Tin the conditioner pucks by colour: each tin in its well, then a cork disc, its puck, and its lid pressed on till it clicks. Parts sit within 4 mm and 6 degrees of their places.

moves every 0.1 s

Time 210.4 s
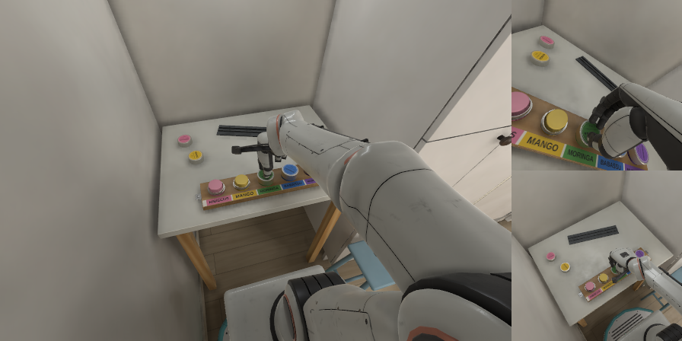C547 R510636379500600500493500600016t522550675i533588677m509586677r486557590l470557581e534533252

R497491501t500483501i500514501m500516501r500500502l500499502
R488491508501498500500t500474502i500521501m500522501r500500503
R477496516500497500500t500479501i500517500m500518500l500500503
R466500523500496500500m500509500r500500502l500500502
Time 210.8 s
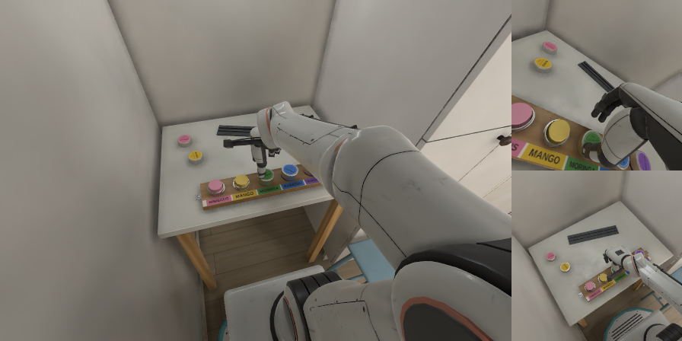C547 R502634384500600500490500600062t521525677i533608678m509609678r486557593l470556584e534533256

R459500528500495500500
R456500529500495500500
R456500529501495501500
R455500529501494501500
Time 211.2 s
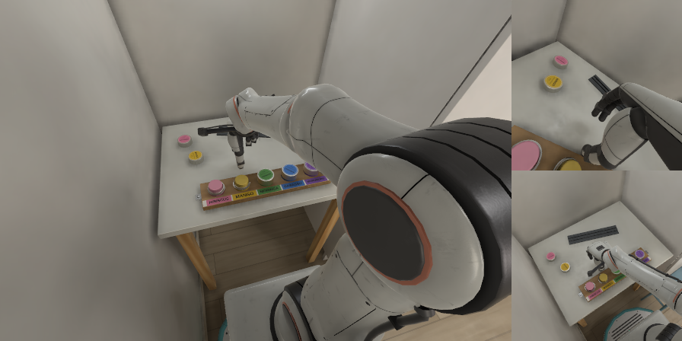C547 R484634396501600499483501598066t521523677i533610678m509609678r486557594l470556585e530531274

R456500529501494501500
R456500530501495501500
R456500530501495501500
R456499529501495502500
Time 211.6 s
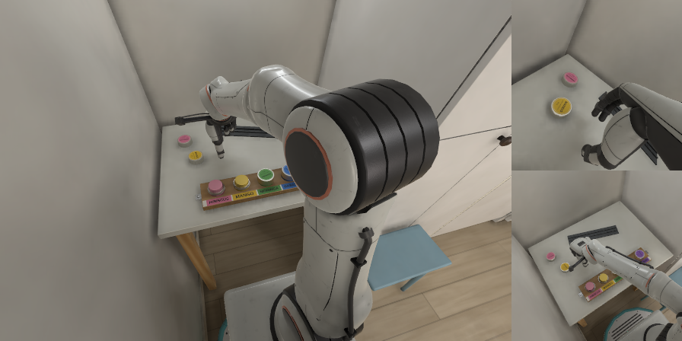C547 R464635409502600499475502597066t521523677i533610678m509610678r486557594l470556585e521533291

R456499529501495502500
R456499530502495501500
R456499529502494501500
R456499529501494502500
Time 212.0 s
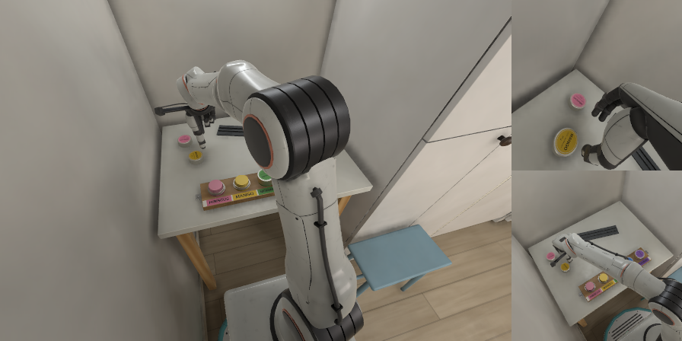C547 R445635422502600499467501594066t521523677i533610678m509609678r486557594l470556585e511539306

R457501529501495502500
R461509527501496502500
R466516523501496501500
R475516517502497501500
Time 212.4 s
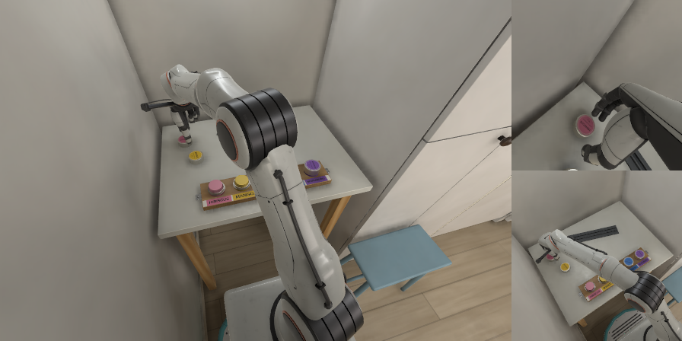C547 R428640433502600498460502592066t521523677i533610678m509610678r486557594l470556585e501550319

R485511510502498502500
R495504504
hold
hold
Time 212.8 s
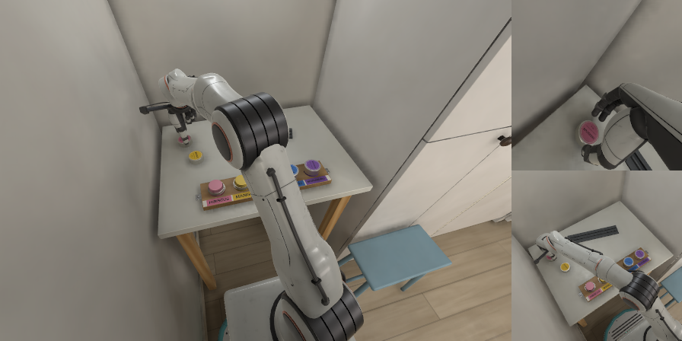C547 R425642435501600500459500591066t521523677i533610678m509610678r486557594l470556585e498553322

hold
hold
R502498500
hold
R502498500
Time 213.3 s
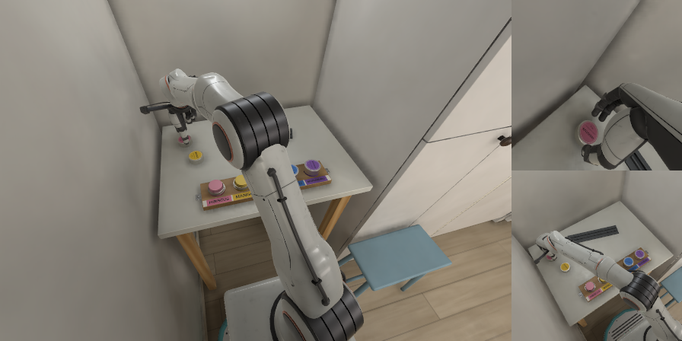C547 R426642435500600500459500591066t521523677i533610678m509610678r486557594l470556585e498553322

hold
hold
hold
R501508499t500507500i500495500m500495500
R501516498t500512500i500489500m500489500
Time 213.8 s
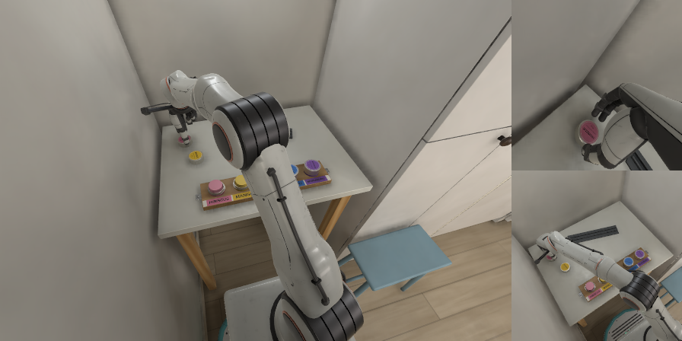C547 R426644435500600500459500591060t521526677i533607678m509607678r486557594l470556585e498553323

R501517498t500505500i500498500m500499500
R501509499t500499500i501500500m501500500
R502506499t501505499i500498500m500499500
Rt501510498i499493499m500493499r500501497l501500497
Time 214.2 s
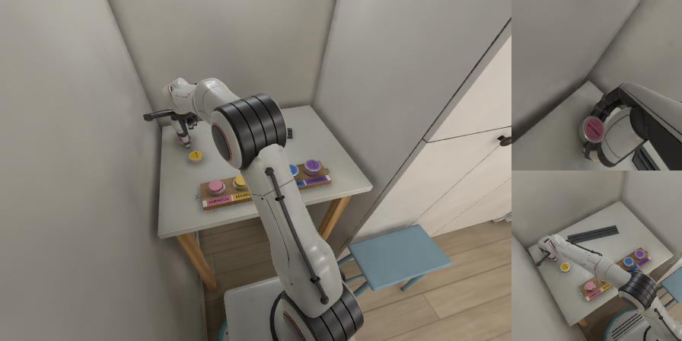C547 R426649435500600500459500591054t521529677i534605678m509604678r486557594l470556584e498554323

Rt501516497i499491498m500492498r500500496l501501496
R501499499m500493498r500500496
R501498499r500500496l501501496
R504491495i499492499r500500496
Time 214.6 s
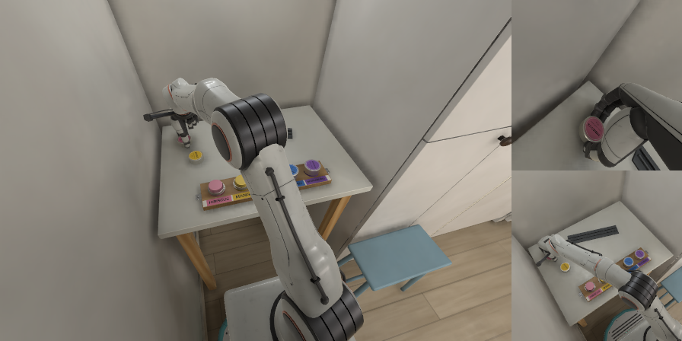C547 R426649435500600500459500591052t521530676i534604678m509603678r486557589l470557580e498554323

R508483489500501500500r500500496l500501497
R513472480r499501496l500501497
R518468471500501500500
R523472465500502500500r500501496l500501497
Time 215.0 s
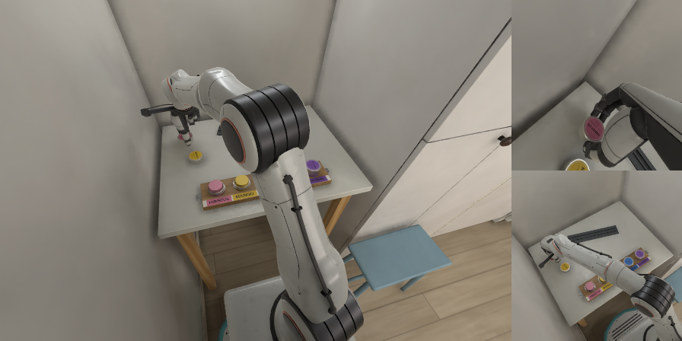C547 R432637425499600501461499592052t521530676i534604678m509603678r486558584l470558576e503546315

R525483462499502499500
R525493461499502499500r500501497l500501497
R525498460499502499500
R526499460498502499500r499502499
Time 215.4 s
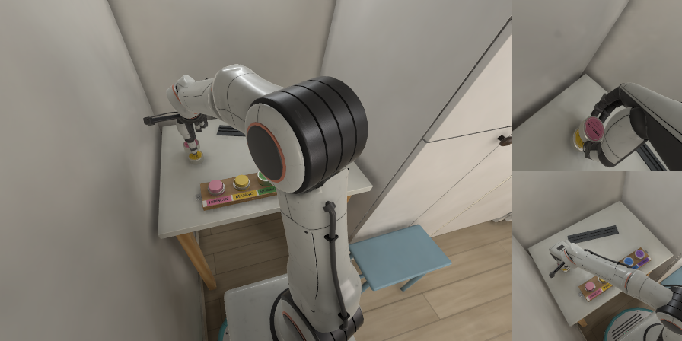C547 R442634409499600501464499593052t521530676i534604678m509603678r486558580l469559573e512537299

R526499460498502499500
R526500460499502499500
R526500460499502499500r500502499
R526500460499502499500
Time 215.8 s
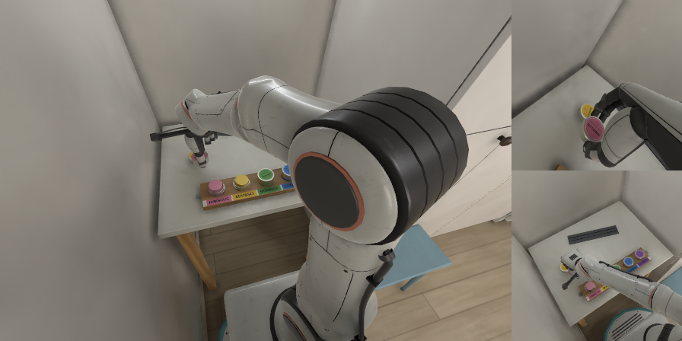C547 R453634392499600501468498595052t521530676i534604678m509603678r486560580l469559572e522532284

R526500460499502499500
R525500460498502499500
R524500462498502499500
R522500467
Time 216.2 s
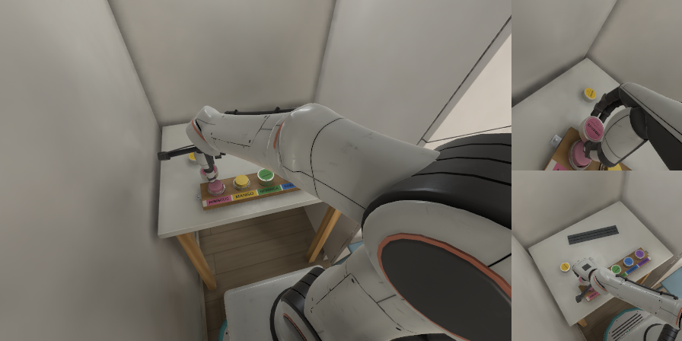C547 R463634375500600501470499596052t521530676i534604678m509603678r486561580l469559572e533531269

R518500472499502499500
R512501480
R508501487
hold
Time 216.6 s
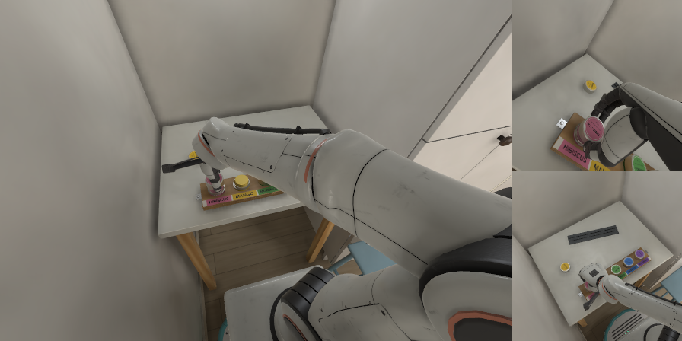C547 R467634368500600501472499596052t521530676i534604678m509603678r486561580l469559572e540532260

hold
R501500500
R501500500499500500500
hold
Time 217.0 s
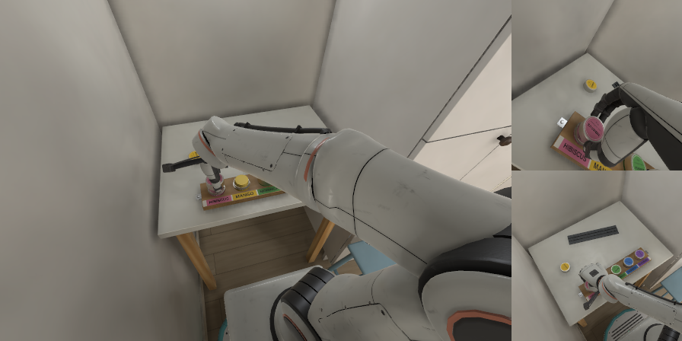C547 R468634368500600500472500596052t521530676i534604678m509603678r486561580l469559572e540532260

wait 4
R500500500
hold
hold
hold
R500503500
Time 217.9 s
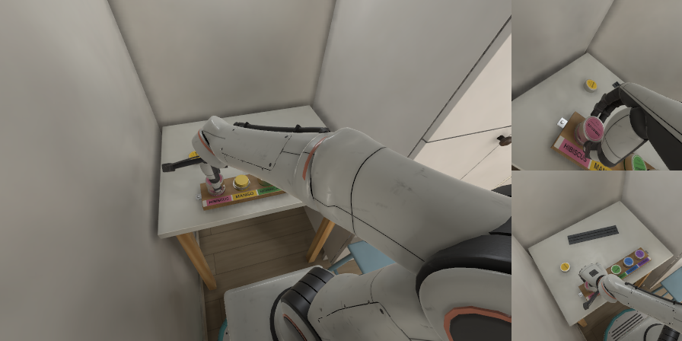C547 R468635368500600500472500596052t521530676i534604678m509603678r486561580l469559572e540532261

R500507500
R500510500
R500510500
R501509499
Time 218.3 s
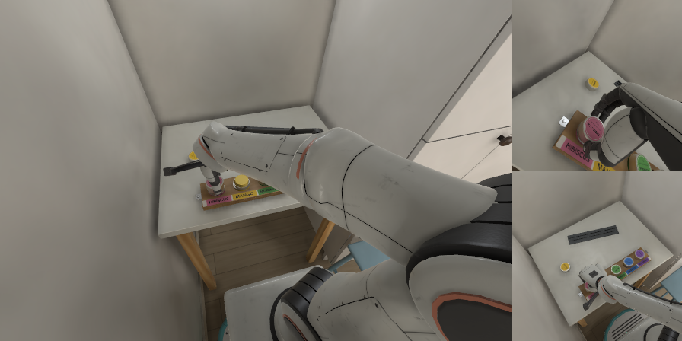C547 R467638368500600500472500596052t521530676i534604678m509603678r486561580l469559572e538532262

R501507499t501511499i499493499m500495499
R501505500t500504500i500498500m500498500
R501504500t500499500i500501500m500501500
Ri500502500m500502500
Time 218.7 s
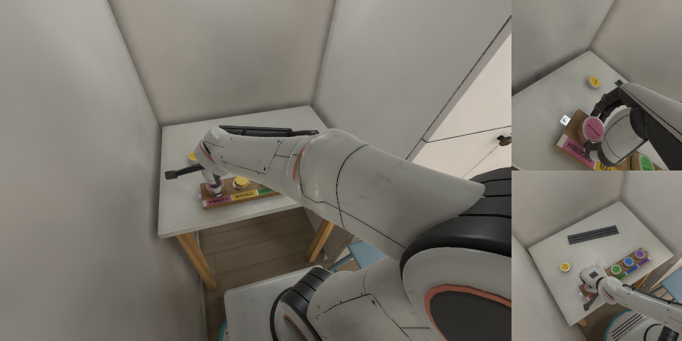C547 R467641368500600500472500596054t521528677i534604678m509603678r486561580l469559572e538532263

Rt500499500i500502500m500502500
Rt500498500i500502500m500503500
Ri500502500m500502500
Ri500501500m500502500r500499502l500499502
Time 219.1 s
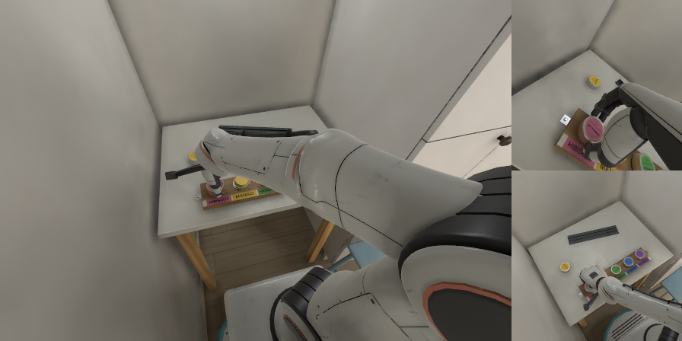C547 R467641368500600500472500596059t521526677i534607678m509606678r486561580l469559572e538532263

R501494500r500500505
R500489500t500504500i500497500m500497500r500496514l501496512
R500487500t500509500i500491500m500491500
R501489499t500512500i500488500m500488500
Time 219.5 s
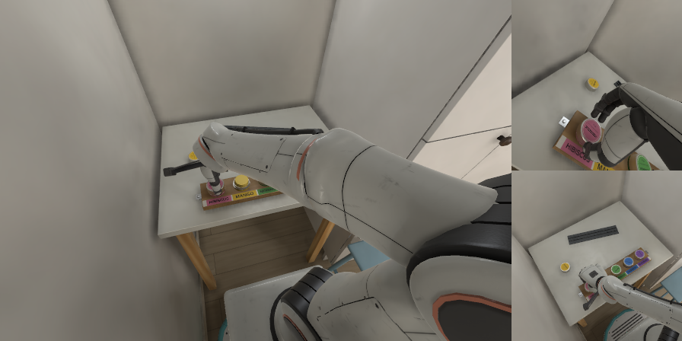C547 R467637368500600500472500596053t521530677i534604678m509603678r486557592l470555583e539532262

R501492500t500511500i500488500m500488500
R500495500t500506500i500497500m500498500
R500498500t500499499i499501499m500501499r500500499l500501499
Rt501503498i499500499m500500498r500500496l501501497
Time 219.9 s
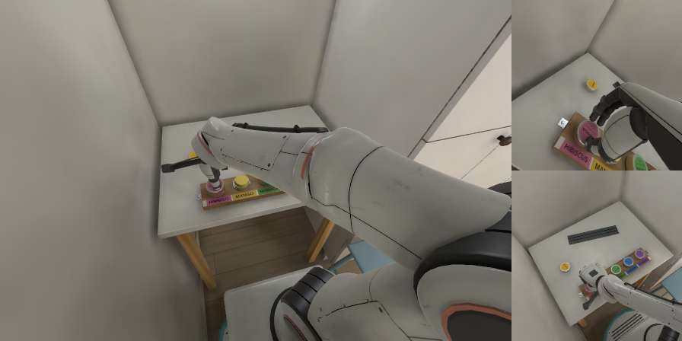C547 R467635368500600500472500596035t521539676i534595678m509596678r486557594l470555584e539532261

Rt501512497i499492499m499491498l501501496
Rt501513498i499492499r500500496l501501496
R501502500t499495502i501502501m500502502r500500503l500499503
R501503500t499495503i501500501m501501502l500499504
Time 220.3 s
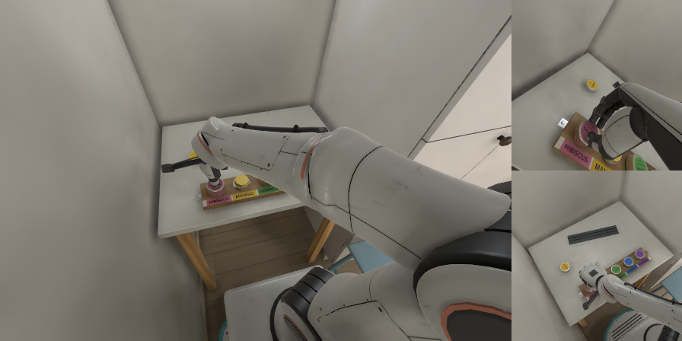C547 R467635368500600500472500596020t522548675i533589677m508589676r486557590l470556581e539532261

R500505500t500496501i501501501m501501501
R500506500t501508498i499495499m500495498r500501497l500501498
R501510499t500502500i500499500m500499500r500501500l500500501
R502514499t500506499i500497499m500498499r500500499l500500499
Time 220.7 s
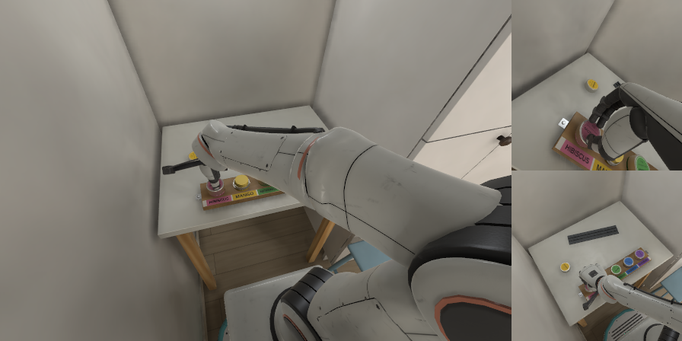C547 R467637368500600501472499596023t521545676i533590677m509589677r486557592l470556583e539532262

R502518499t501511498i500495499m500497499r500501496l501501497
R502522499t501514496i499494498m499495498r500500496l501501496
R503523499i499495499r500500496l501501496
Rt503513497r499500496l501501497
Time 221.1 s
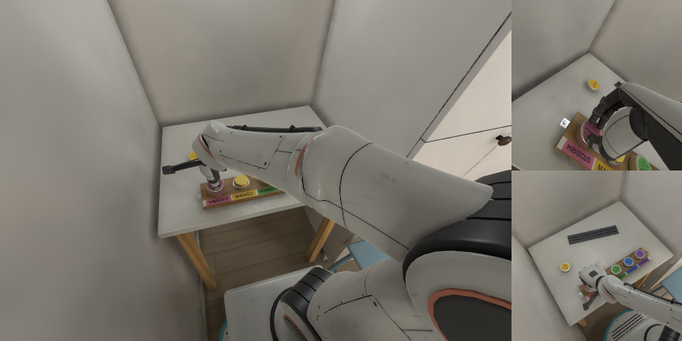C547 R466637368499600500471500596019t520546675i533587677m509585676r486558589l470557580e538532263

Rl501501497
R504523500r500501496l500501497
hold
R504523500t503512498r500501496l500501497
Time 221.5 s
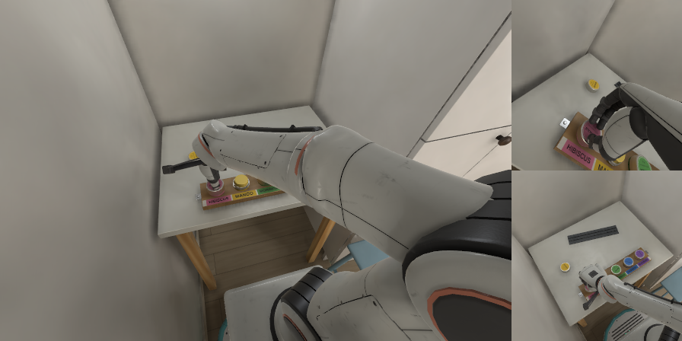C547 R466637368499600499471500596018t519546675i533586677m508585675r486558584l470558576e538532263

R504522500t503511498i500498500l500501497
R504514500t503510498m500501501r499501497l500501497
R504506500
R503498501t502500500i500504501m501506502r500500502l501499502
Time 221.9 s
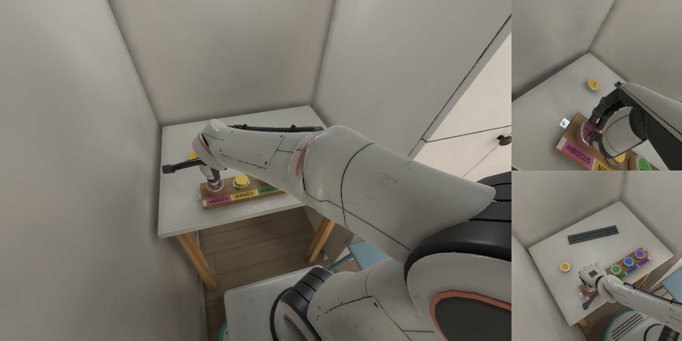C547 R466637368499600499472500596013t521552674i533586677m508585676r486559580l469559573e538532263

R502490502t500480503i501516502m501516502r500499506l502497504
R495490510t499470503i501523501m501523501r500498512l501497509
R489496519t499475501i500518500r500499509l500498505
R482500530500501500500r500500506l500499503
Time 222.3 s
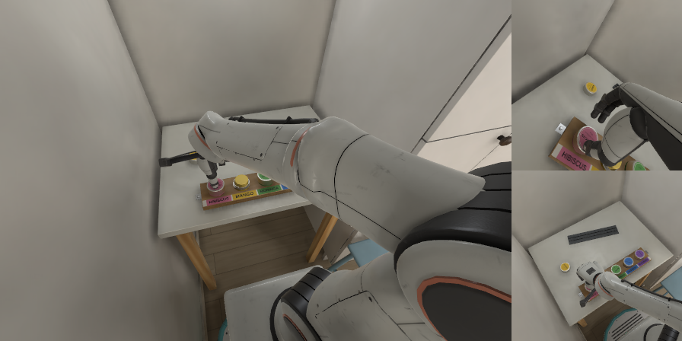C547 R464634372500600500472500596058t521528677i534607678m509607678r486557591l470556581e536531265

R478500538t500495500i500503500r500500503l500500502
R475500542501502500500
R475500543l501500503
R475500542501501501500
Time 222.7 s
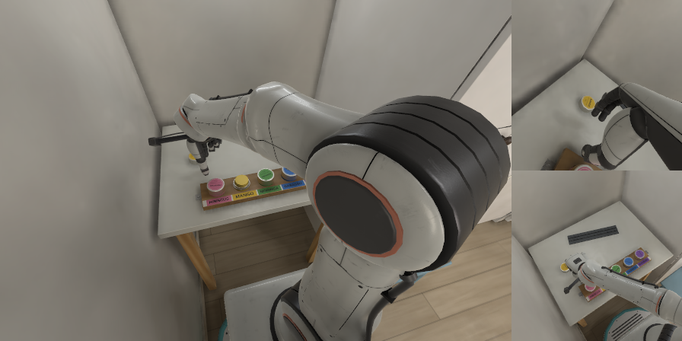C547 R454634390501600499474501597066t521523677i534609678m509609677r486557594l470556583e524531282

R476503541501501501500
R479510538l500500501
R482516533502502501500
R487515523
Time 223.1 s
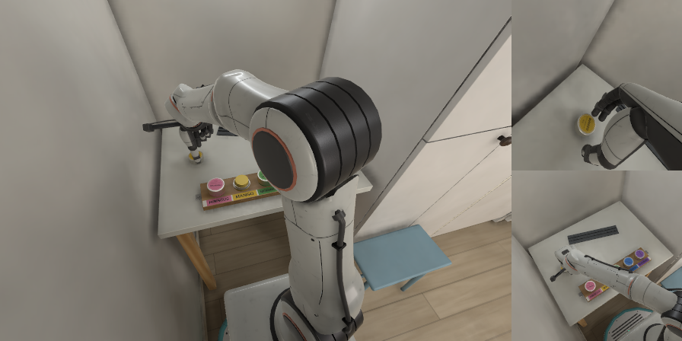C547 R444639406501600499476502597066t521523677i534610678m509610677r486557594l470555584e513536298

R492510513
R497504505
hold
hold
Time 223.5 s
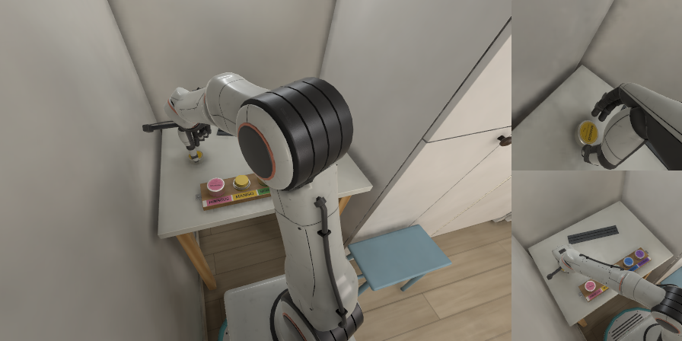C547 R442642410500600500476500597066t521523677i534610678m509610677r486557594l470555585e510538301

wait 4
R502499499
hold
hold
hold
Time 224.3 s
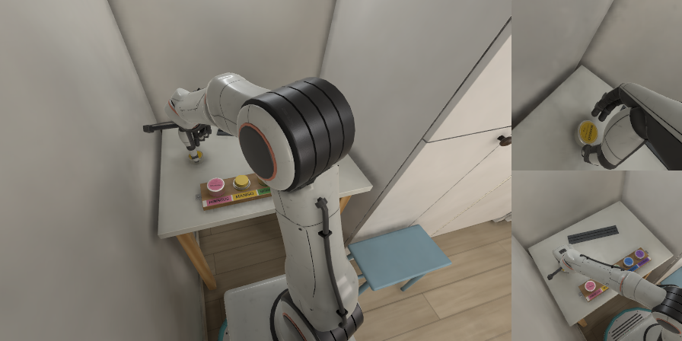C547 R442642410500600500476500597066t521523677i534610678m509610677r486557594l470555585e510538301

R501508499t500506500i500495500m500495500
R501516499t500512500i500489500m500489500
R501516499t501504500i500498500m499499500
R501510499i500499500m499500500
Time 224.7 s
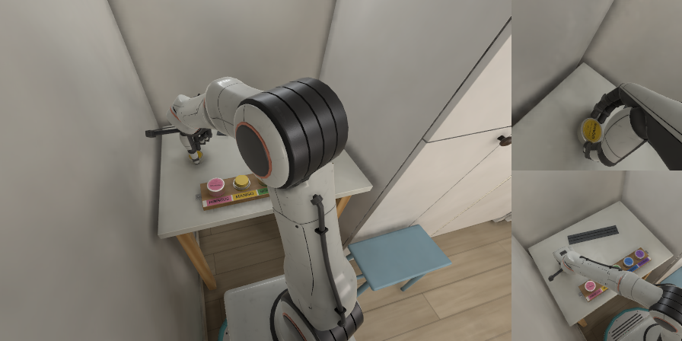C547 R442646410500600500476500597054t521528677i534603678m509603678r486557594l470555585e509538303

R502506498t501504499i499498500m500499500
R501502499t500510498i499493499m500493499r500501497l500501497
Rt500516497i499491498m500492498r500500496l501501496
Rr500500496
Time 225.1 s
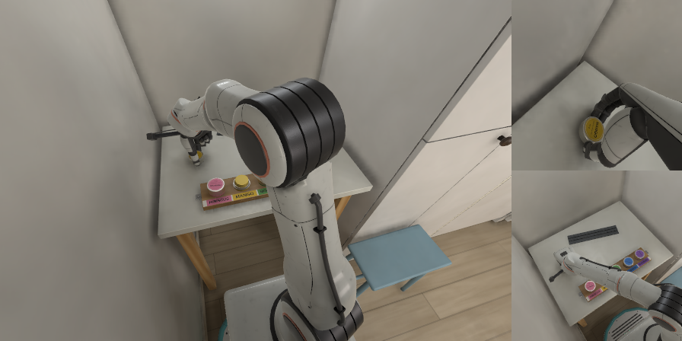C547 R442648410500600500476500597053t521529676i534603678m509603678r486557591l470556582e509539303

R502497499t501515498r500500496l501501496
R506491496i499492499r500500496
R511484492r500500496l500501497
R519473486r500501496l500501497
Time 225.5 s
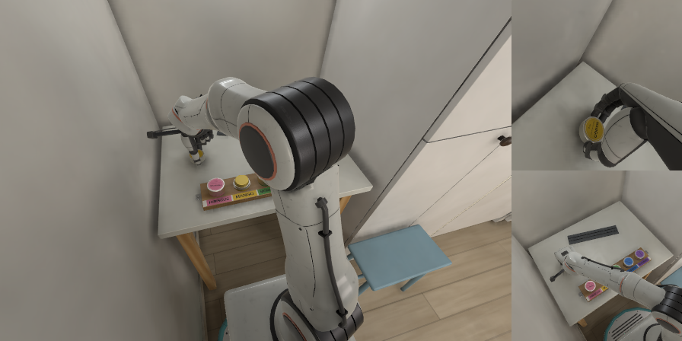C547 R444645408500600500476500597053t521529676i534603678m509602677r486557587l470557578e511537300

R527467480
R533471475r500501496l500501497
R536480472
R537490471r499501497l500501497
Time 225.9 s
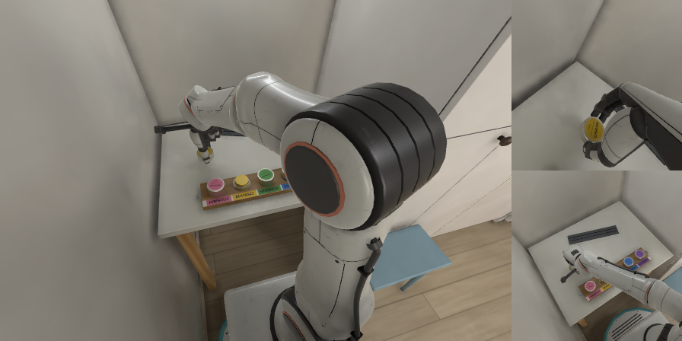C547 R457634398499600501476499597053t521529677i534603678m509602677r486558582l469559574e522532285

R537497471
R537500472r499502498
R537500472
R537500472
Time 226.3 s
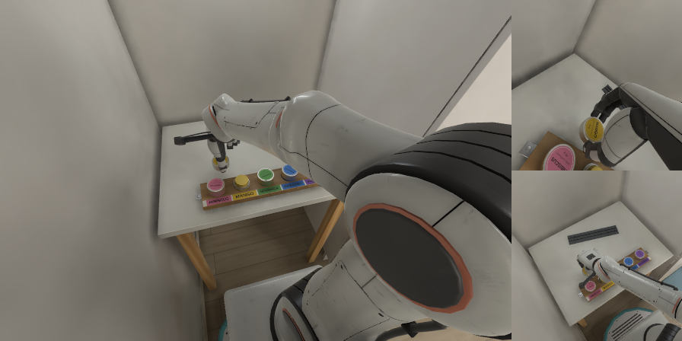C547 R472633386499600501476498597053t521529677i534603678m509602677r486560580l469559572e532531270

R537500472
R532501475
R526502480
R519503487
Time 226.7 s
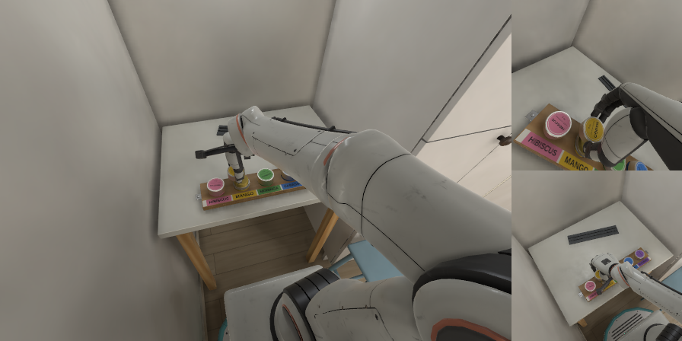C547 R486633375499600501476499597053t521529677i534603678m509602677r486560580l469559572e538533255

R512503492
R505502496
hold
hold
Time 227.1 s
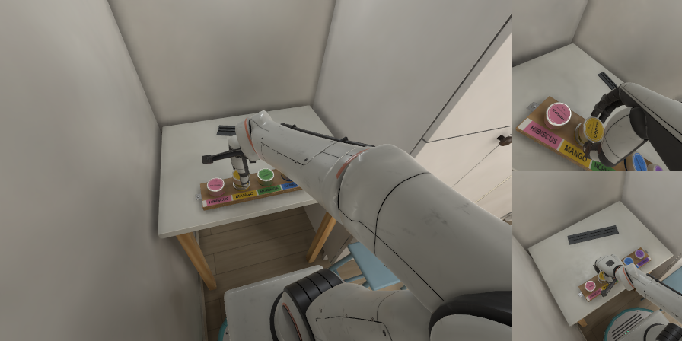C547 R489634373500600501476499597053t521529677i534603678m509602677r486560580l469559572e539534252

hold
hold
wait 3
R500504501
R500509501
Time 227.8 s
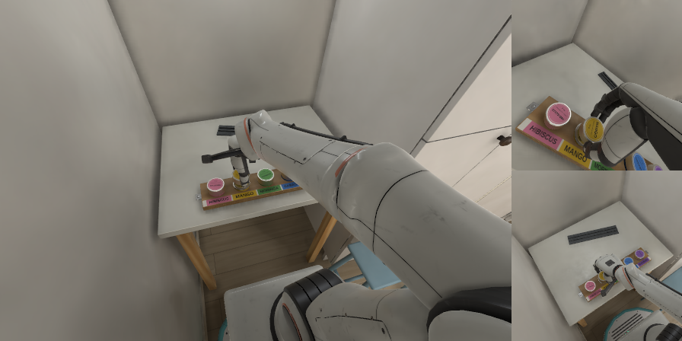C547 R489635373500600500476500597053t521529677i534603678m509602677r486560580l469559572e538534253

R501512500
R501511500
R500509500
R500507500t501511498i500494499m500495499r500501499
